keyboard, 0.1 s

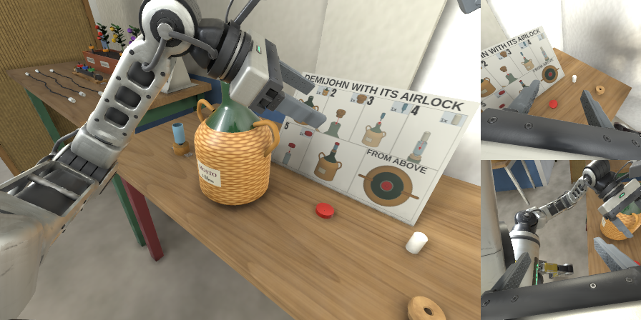R 83 -13 70, -71 62 34, 43 0 90, 110. L 103 114 322, 87 49 11, -3 27 -96, 72. Base. Camera 430, 0 56 83, 100 0 0

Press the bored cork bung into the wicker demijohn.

R> a1 L> d13 f15 s10 k1 e1 j2
